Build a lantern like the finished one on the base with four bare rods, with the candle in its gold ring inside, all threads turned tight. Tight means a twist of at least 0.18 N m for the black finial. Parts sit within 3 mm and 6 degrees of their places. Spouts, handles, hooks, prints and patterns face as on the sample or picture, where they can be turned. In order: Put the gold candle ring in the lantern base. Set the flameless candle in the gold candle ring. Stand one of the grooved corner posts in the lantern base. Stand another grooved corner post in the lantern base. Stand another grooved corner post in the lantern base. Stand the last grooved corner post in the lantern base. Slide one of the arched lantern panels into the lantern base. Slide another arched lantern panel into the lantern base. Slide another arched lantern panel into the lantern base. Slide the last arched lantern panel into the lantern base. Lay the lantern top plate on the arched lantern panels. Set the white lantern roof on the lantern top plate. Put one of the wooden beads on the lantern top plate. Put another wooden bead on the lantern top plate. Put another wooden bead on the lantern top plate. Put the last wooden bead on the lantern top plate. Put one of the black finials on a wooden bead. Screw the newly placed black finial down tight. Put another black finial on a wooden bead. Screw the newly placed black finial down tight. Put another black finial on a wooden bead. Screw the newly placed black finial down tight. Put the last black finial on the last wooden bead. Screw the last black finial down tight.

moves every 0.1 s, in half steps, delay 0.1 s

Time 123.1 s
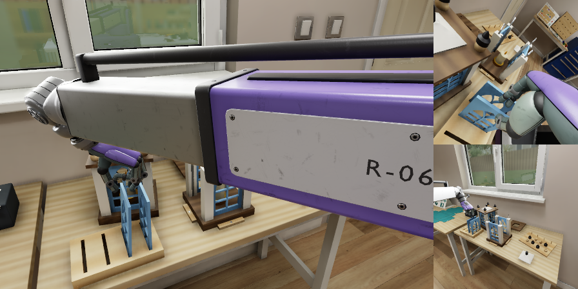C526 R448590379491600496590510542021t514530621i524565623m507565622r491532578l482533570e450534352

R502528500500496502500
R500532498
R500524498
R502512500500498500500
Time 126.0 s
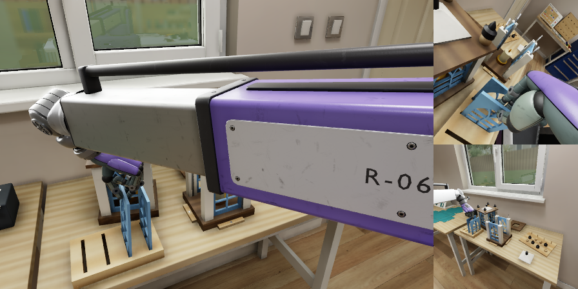C526 R448593379491599495589510544000t515538622i524554621m506554623r492529566l483531557e450536352

R500414498r500500497
R494396494502502498500
R496386498
R506386508502500496500
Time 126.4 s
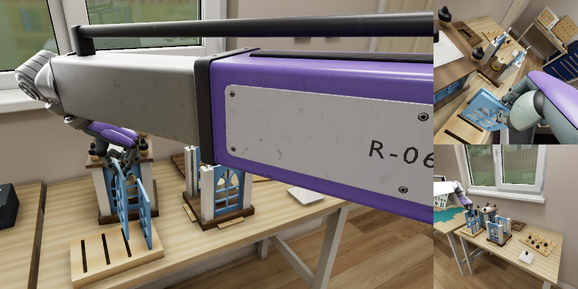C526 R447576379491600496589510544000t515538622i524553621m506554623r492528565l483531557e450525352

R526392524502500496500
R544402538502502496500
R562414552502502496500
R572428560502500496500
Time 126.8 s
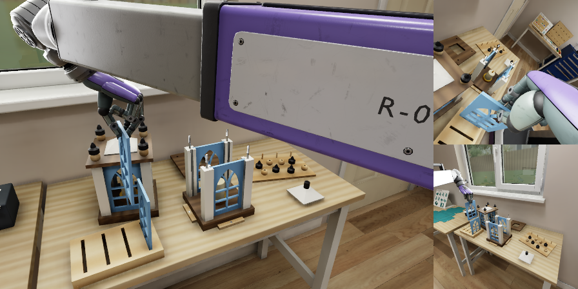C526 R453556384494600497590507543000t515538622i524553621m506554623r492528565l483531557e452507355

R578440564504500496500
R582448568504502496500
R584454570
R584460570502500496500
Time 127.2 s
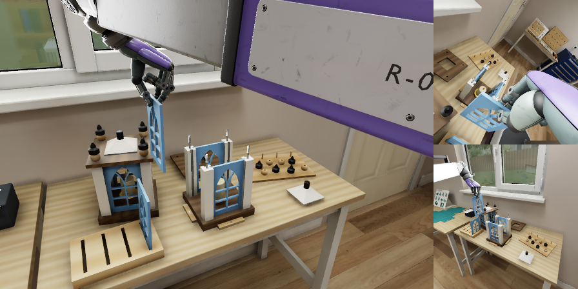C526 R470544399496600499590504543000t515538622i524553621m506554623r492528565l483531557e467495368

R584466568502500496500
R582474566504502496500
R566488552t504525487
R542508532502500498500
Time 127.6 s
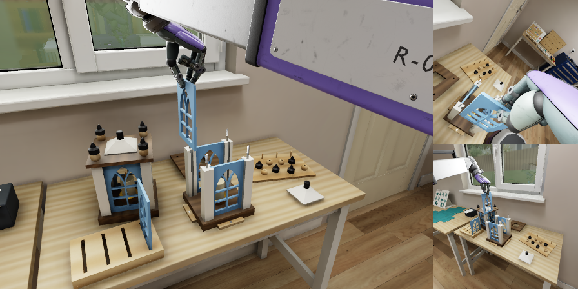C526 R485539412498600500591502542000t515538622i524553621m506554623r492528565l483531557e479492378

R522516514
hold
R504500500
hold
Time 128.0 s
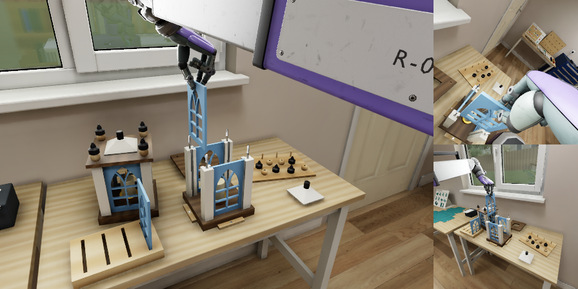C526 R488541414499600500590501543000t515539622i524553621m506554623r492528565l483531558e481494380

hold
Rl501500504
hold
hold
Rl501500504
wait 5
R504510500500504500500
R504522500500506500500
R502532500
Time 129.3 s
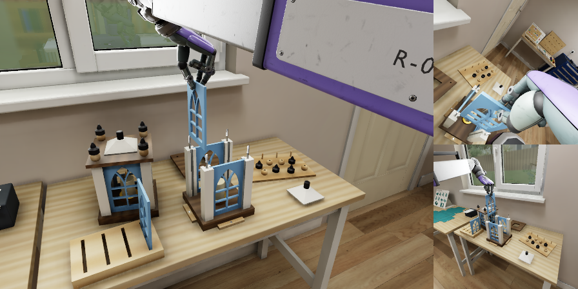C526 R488542414499600500591501541000t515539622i524553621m506554623r493528565l483530560e481496380

R502536498500502500500
R502536498
R504528498
R504516498
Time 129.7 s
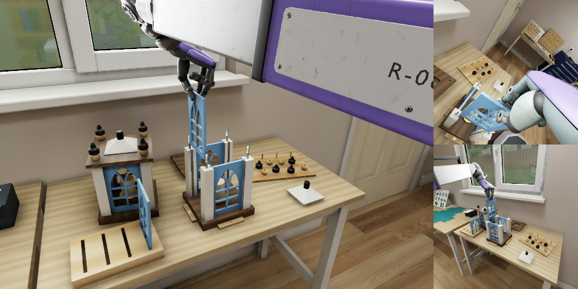C526 R487550414499600500592501540000t515539622i524553621m506554623r493528565l483530560e480502380

hold
hold
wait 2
R502502500
R502508500
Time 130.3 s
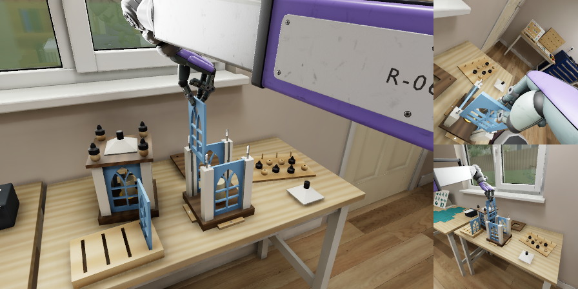C526 R488551414499600500592501540000t515539622i524553621m506554623r493528565l483530560e480503380

R502512498
R502510498
hold
hold
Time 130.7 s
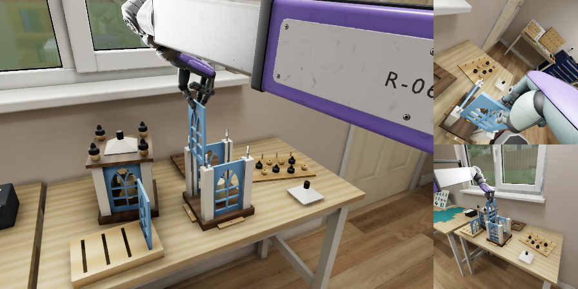C526 R487554414499600500592501540000t515539622i524553621m506554623r493528565l483530560e480505380

hold
hold
R504512500
R504530500
R504552500
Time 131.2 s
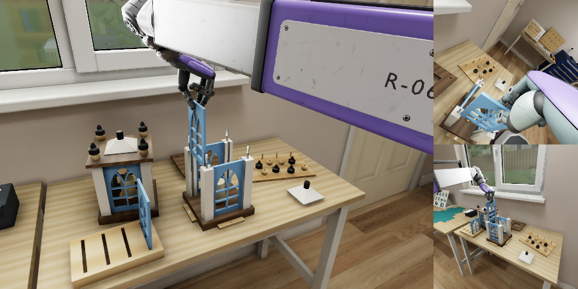C526 R487555414499600500592501540000t515539622i524553621m506554623r493528565l483530560e480507381

R504570498
R504586498
R504596498
R502598500
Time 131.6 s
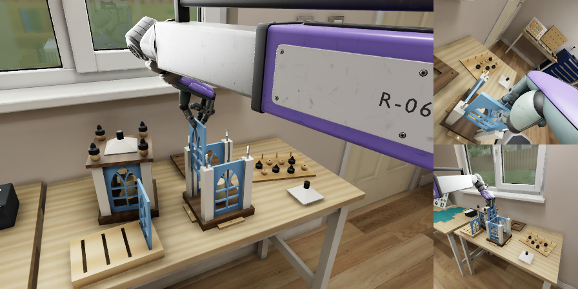C526 R488571414499600500592501540000t515539622i524553621m506554623r493528565l483530560e480521380

R502588500
R502568498
R504548498
R504530498
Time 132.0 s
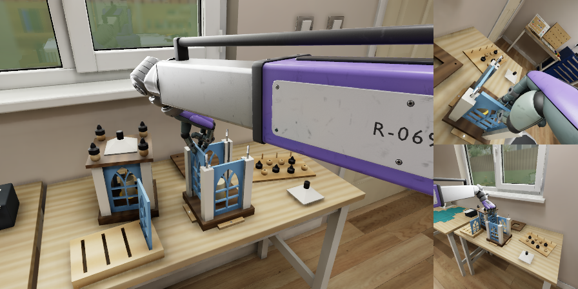C526 R488587414499600500592501540000t515539622i524553621m506554623r493528565l483530560e480534381

R504520500
R502514500
R502512500
R502508498
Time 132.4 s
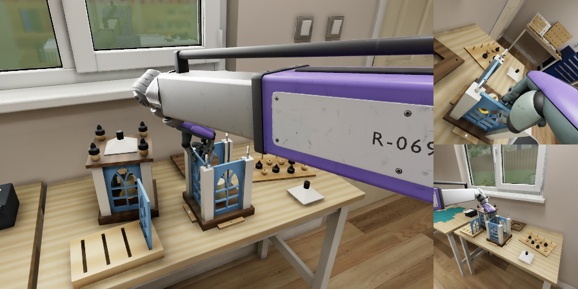C526 R488592414499600500592501540000t515539622i524553621m506554623r493528565l483530560e480538381

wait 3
R502498500t502513494i499495498m499494497r500500499l500500501
R502496500t500500501i500501500m500501500r500500499l499500500
Rt500499500r499500500l501500500
Rr499500500l501500500
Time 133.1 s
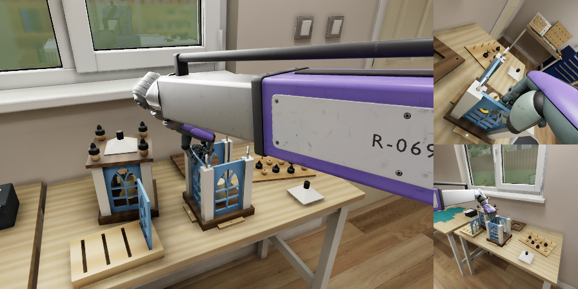C526 R488592414499600500592501540002t515537622i524554621m506555623r493528565l482530560e480538381

Rt500500499i500501500m500501500r500500501
R504494498t500500499r501500500
R504484498t500496499i500505501m500505499r500500501l501500501
R502472498t500492500i499510502m500508500r499500503l500501505
R496456494m500508500r499502509
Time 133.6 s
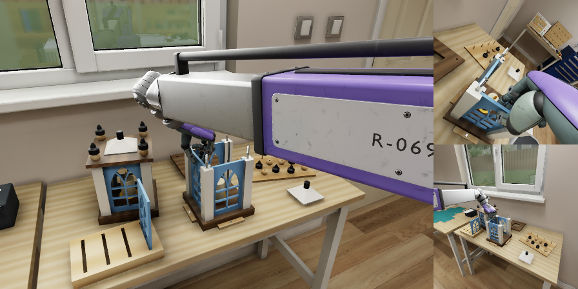C526 R488591414499600500592501540010t515534621i524558622m506559623r493528566l482530560e480536380

R486448484t500497500
R464458462498498502500r499502506l501501502
R444474440r499501504l500502506
R432490428498496502500t500500501
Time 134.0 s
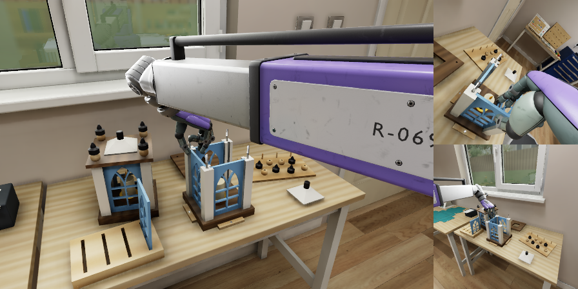C526 R483582410498600500591502541022t515529621i523565623m506566623r492531575l482531565e475529375

R428500424498496504500l500501502
R428508426498496504500l500500502
R430514428498496504500
R436520434
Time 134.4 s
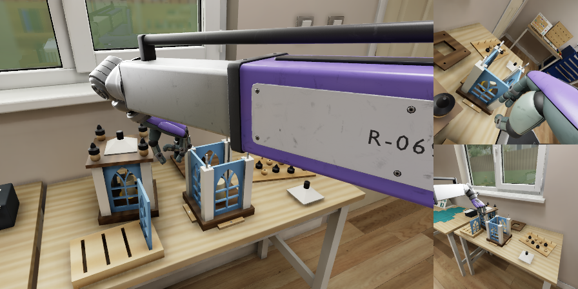C526 R468583395497600499590503543022t515529622i523565623m506566623r491531578l482532570e464530362

R446526442496498502500
R462528460
R476524476498498502500
R490514488
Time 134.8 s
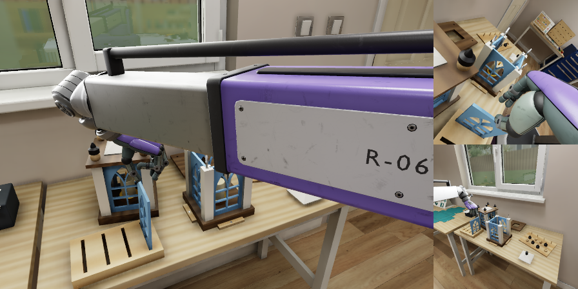C526 R458589385496600498590504544022t515529622i523565623m506566623r491531578l482532570e456534355

hold
hold
hold
R504512500
R504526500
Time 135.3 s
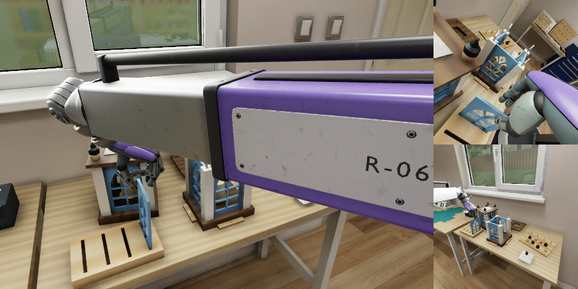C526 R457590384495600497589505545022t515529622i523565623m506566623r491531578l482532570e456536355

R502534500
R502530500
R502520500
hold
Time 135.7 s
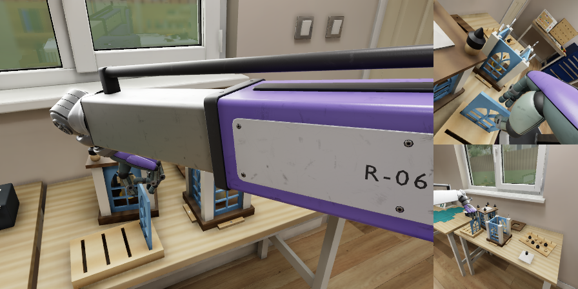C526 R457597384496600497589505545022t515529622i523565623m506566623r491531578l482532570e456541355

hold
hold
Rt500505500i500494499m500496500
Rt500506500i500493499m500495500
Rt500506500i500494499m500495500
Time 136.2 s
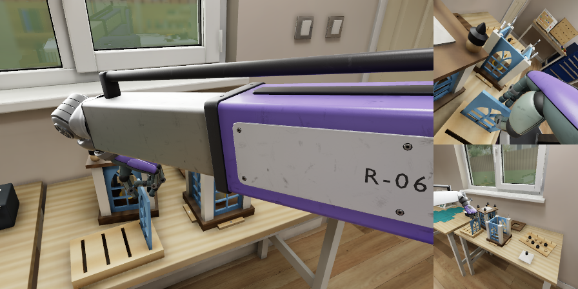C526 R457597384495600497589505545017t515532622i523562623m506564623r491531578l482532570e456541355

Rt500505500i500496499m500495500
Rt500505500i500496499m500495500
Rt500505500m500495500
Ri500503501m500495500
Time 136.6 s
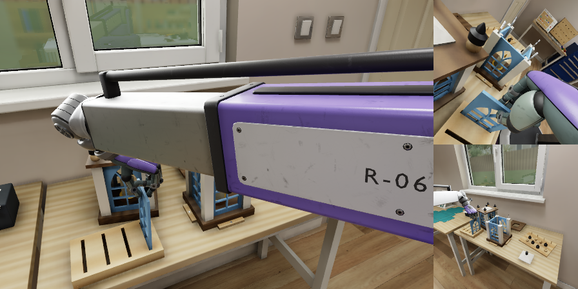C526 R457597384495600497589505545005t515538623i523557622m506557623r491531578l482532570e456541355

Rt500502499i500502501m500499500
Rt501511495i499496499m499495497r500500498l501500499
Rt503520490i499490497m499490494r500499496l501499497
Rt504525487i498488496m499486492l502499496
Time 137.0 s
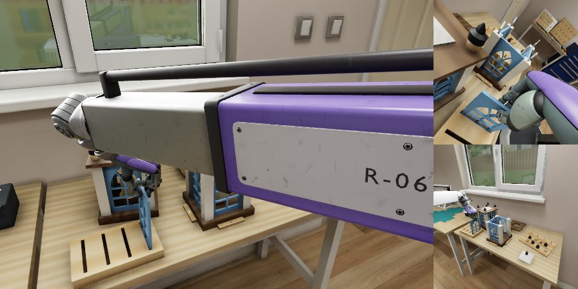C526 R457597384495600497589505545003t515539622i523558622m506557624r491531578l482532570e456541355

Rr500499496l502500496
Rt503524488m498486493r500499496l502500496
Rr500499496l501500496
Rr500499496l501499496
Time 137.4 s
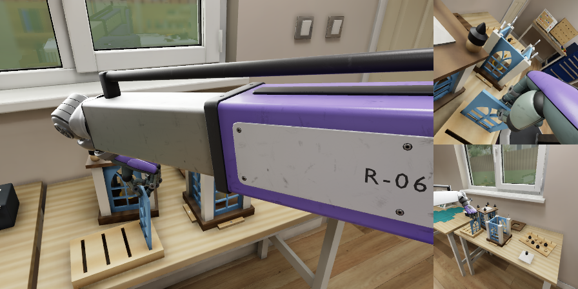C526 R457597384496600497589505545000t515540622i523556621m505556623r491530573l483531564e456541355

Rr500499496l501499496
Rr500499496
Rr500500496l501499503
Rl501500504
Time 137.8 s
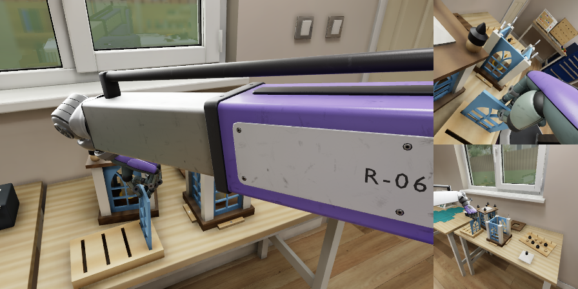C526 R457597384496600497589505545000t514540622i523556621m503556623r492528570l484529561e456541355

Rr500500498
Rl501500503
Rl501500503
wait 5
R504480500
R504460500
R506436502
R508418502
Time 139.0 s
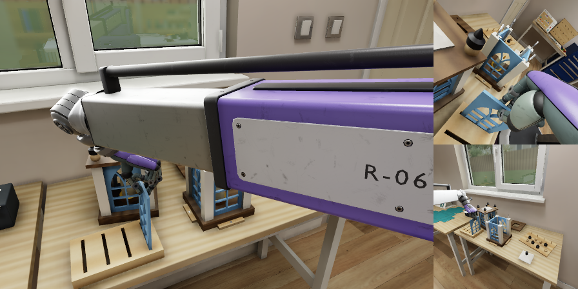C526 R457592384495600497589505545000t514540622i523556621m503555623r492528570l484529561e457535355

R514396508
R520386514
R532384522502502498500
R542388528
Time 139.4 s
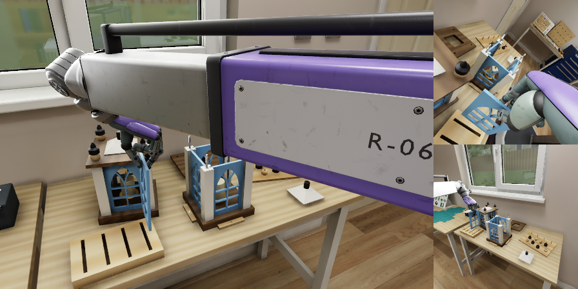C526 R459575386495600497589505545000t514540622i523556622m503555622r492528570l484529561e459522356

R552396538
R560404544500500498500
R570412552500500496500
R576420556502500496500
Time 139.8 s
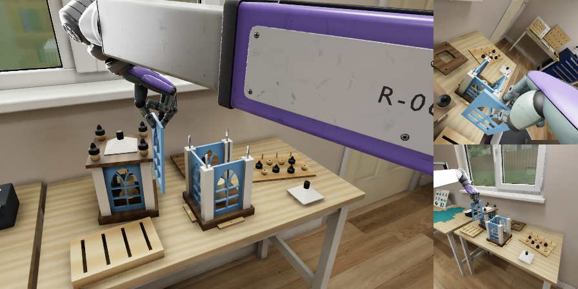C526 R470552394497600498590504544000t514540622i523556622m503555622r492528570l484529561e469501364

R584430562502500496500
R586440562
R590450566502500498500
R594458568502500498500
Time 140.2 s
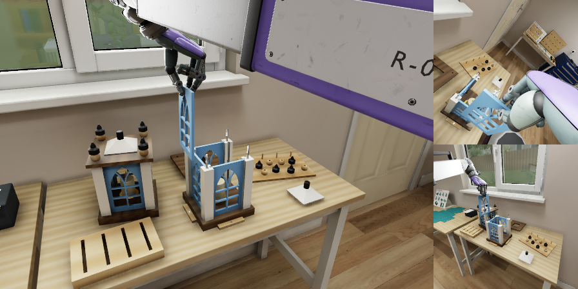C526 R486539406498600498590502544000t514540622i523556622m503555622r492528570l484529561e482491374

R598468572502500496500
R598480572
R594502568
R582522560502502498500
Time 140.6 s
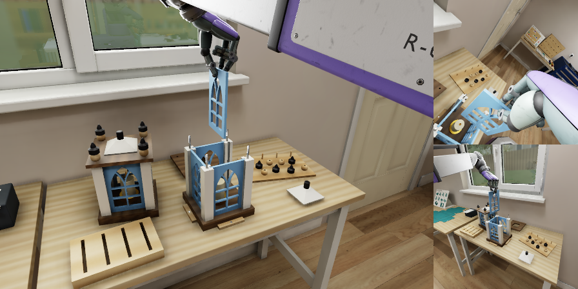C526 R505534421500600499590500544000t514540622i523556622m503555622r492528570l484529561e497488386

R554536538
R528538518
R508526502
hold
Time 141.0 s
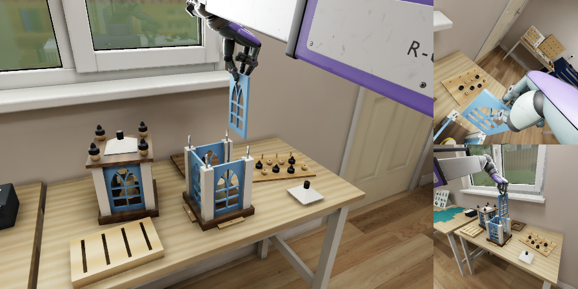C526 R514540428501600499590500543000t514540622i523556622m503555622r492528570l484529561e503493391

hold
hold
hold
R502504498504492500500
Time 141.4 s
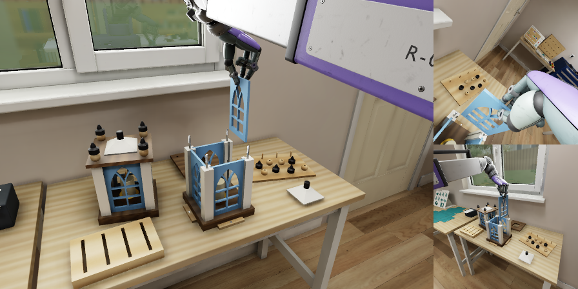C526 R514541427501600499590499543000t514540622i523556622m503555622r492528570l484529561e503495391

R502514498506488502500
R504528496506488502500
R504538498
R502540498
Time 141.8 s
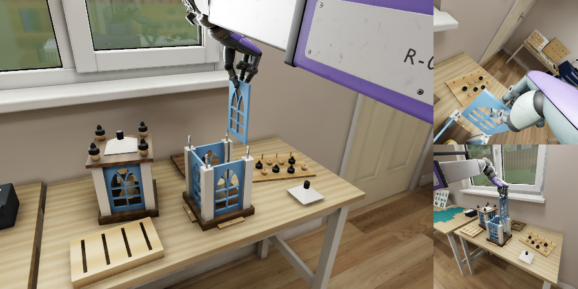C526 R514545427500600503587498549000t514540622i523556622m503555622r492528570l484529561e505500387

R502534498
R502518498
hold
R502498500
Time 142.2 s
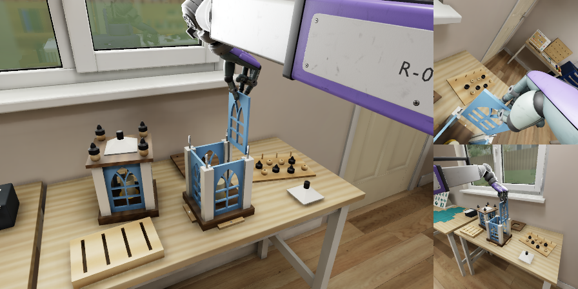C526 R514551427500600503587498549000t514540622i523556622m503555622r492528570l484529561e505504387

hold
hold
R504502498
R504508498
R502512498
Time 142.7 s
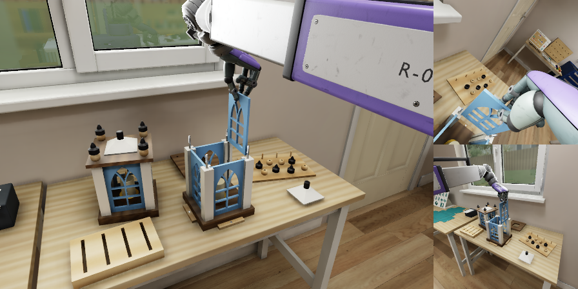C526 R514552427500600503587498549000t514540622i523556622m503555622r492528570l484529561e505504387

R502510498
R502506498
hold
hold
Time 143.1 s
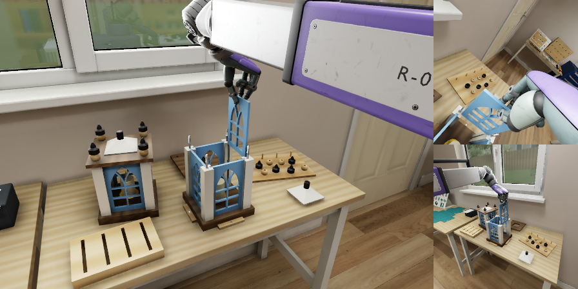C526 R514554427500600503587498549000t514540622i523556622m503555622r492528570l484529561e505506387

hold
R502512498
R502528498
R502552500
R502570500500498500500
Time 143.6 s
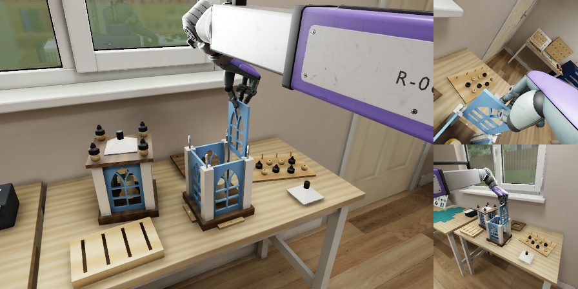C526 R514560427500600503587498549000t514540622i523556622m503555622r492528570l484529561e505511387

R502586498
R502596498
R502596498
R502588500
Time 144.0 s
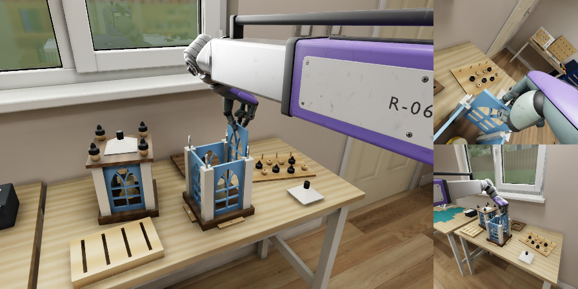C526 R514576427501600503587498550000t514540622i523556622m503555622r492528570l484529561e505522387

R502568500
R502548498
R504530498
R502520498
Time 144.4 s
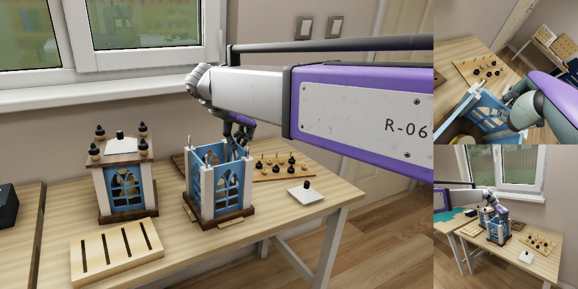C526 R514590427500600503587498550000t514540622i523556622m503555622r492528570l484529561e505536387

R502514500
R502514498
hold
hold
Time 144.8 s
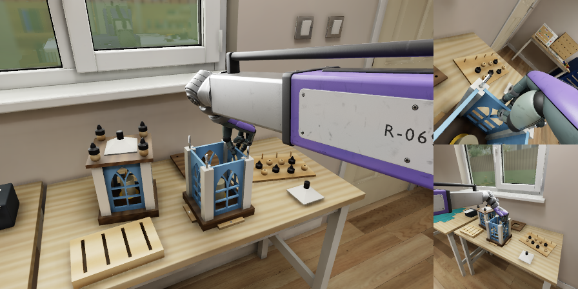C526 R514593427500600503587498550000t514540622i523556622m503555622r492528570l484529561e505539387

R502498500
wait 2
Rt502513495i499495498m501493497r500500498l500500501
R502496498t499500500i500499500m500499500r500499500l500500499
Rt500499500i500501500m500501500r499500500l501500500
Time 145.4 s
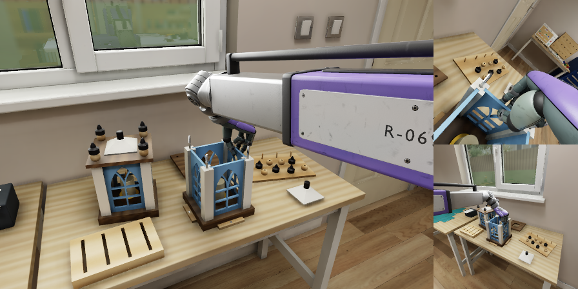C526 R514593427500600503587498550002t515540622i523557622m503555623r492528570l484529561e505539387

Rr500501500l501500500
Rt500500499i500501500m500501499r500501500l500500501
R502494500t500500499i500501500r500500499
R502484500t500495500i500504501m499505500r500499500
R502468500t500490500i500508501m501509501r500501503l500500503
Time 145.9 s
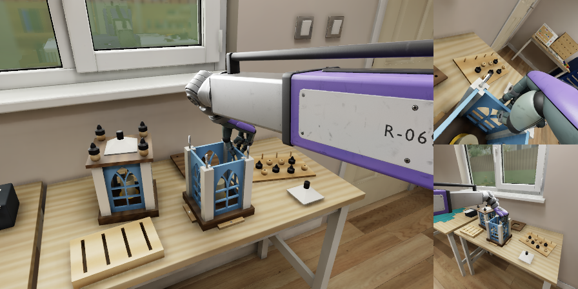C526 R514592427500600503587498550006t514538622i523559622m503557622r492529571l483529561e504538387

R502446498t501489500i500512500m502511500r499502505l499502506
R502426498t501489500i500513500m502512500r499502505
R502410498t500489500i500512500m502511500
R502410500t500489500i500511500m502511500r500501502l500501503
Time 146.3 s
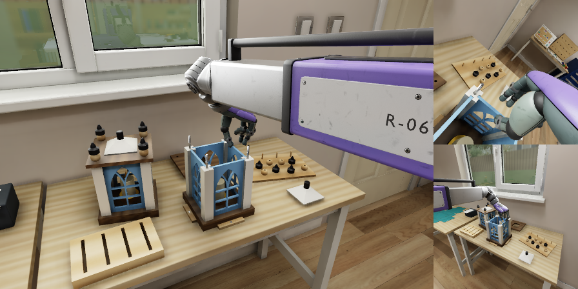C526 R514581427500600503587498550033t515525622i523573623m505571623r491530576l482531566e505527387

R502440500t500488500i500511500m501511500
R502474500t500488500i500511500m501511500l500501502
Rt500492500i500506500m500507500l500501502
Ri500501500l500501502
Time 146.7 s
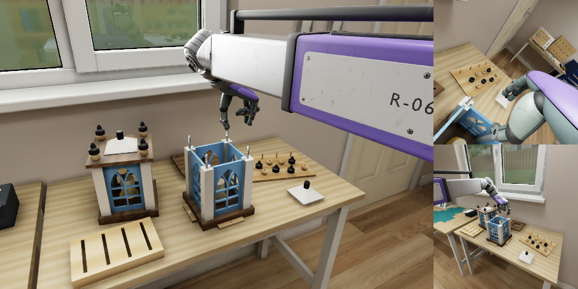C526 R514571427500600503587498550061t515510622i523587623m506585623r491531578l482531569e505520387

hold
hold
B503498500
B511493500
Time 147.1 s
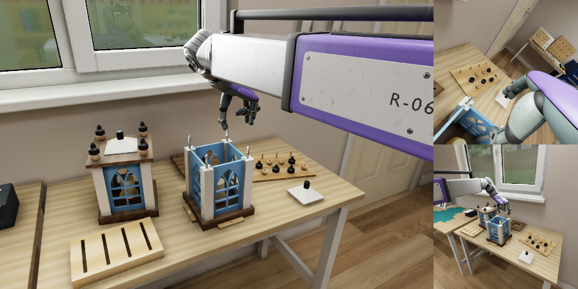C526 R514571428500600503587498550064t515508622i523587623m506587623r491531578l482532570e505520388

B523486500
B535480500
B544474501
B550471501
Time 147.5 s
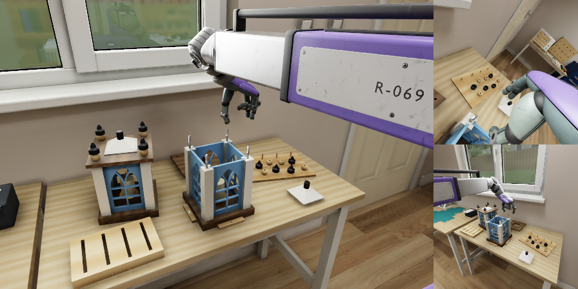C526 R516571443500600503587498550064t515508622i523587623m506587623r491531578l482532570e507520403

B553469500
B553469500
R502498498 B549471500
B543474500
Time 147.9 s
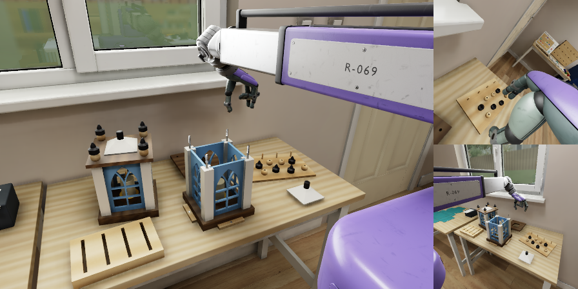C526 R519571466500600503587498550064t515508622i523587623m506587623r491531578l482532570e509520423

B534480500
B523486501
B511494500
hold
